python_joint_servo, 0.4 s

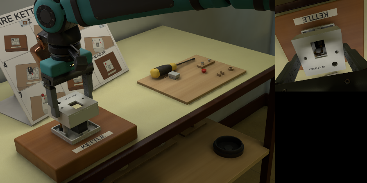R joints -15 2 102 0 76 16, 651 155 116, 0 0 -100, 3 100 0, 85. Camera -66 643 577, 64 -62 -46, -72 -70 -5
arm.servo_j([-0.257, 0.032, 1.787, -0.001, 1.319, 0.287])
arm.gripper.move(0.085)

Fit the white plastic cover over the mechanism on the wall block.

arm.servo_j([-0.257, 0.036, 1.805, -0.001, 1.298, 0.292])
arm.gripper.move(0.081)
